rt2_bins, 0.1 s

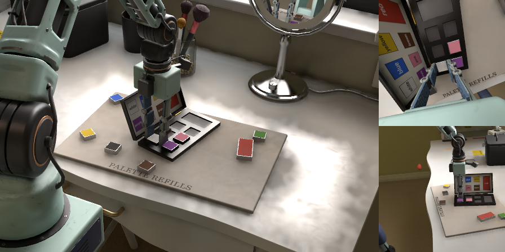R 547 18 43, 0 -1 -100, -22 -97 0, 31. Base. Camera -464 -467 812, 77 31 -55, 39 -92 5

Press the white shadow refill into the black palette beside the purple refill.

0 128 128 128 128 128 128 172 128 128 128
